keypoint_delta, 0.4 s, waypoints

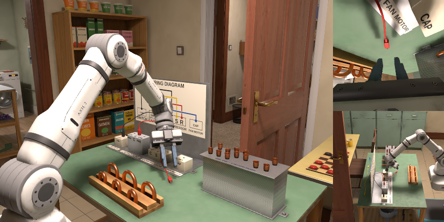R 8 411 939, 12 77 -63, 98 0 19, 26. Base. Camera 1296, 0 23 97, 100 1 0

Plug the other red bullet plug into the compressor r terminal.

R498550499500499500500499500 B500500500
